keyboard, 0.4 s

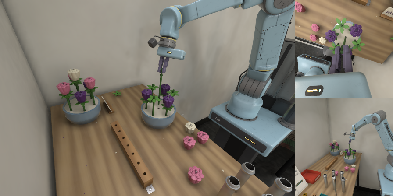R 64 216 554, -18 93 -32, -87 0 48, 7. Base. Camera 482, 2 54 84, 100 -3 0

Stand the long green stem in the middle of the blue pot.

> f7 x1
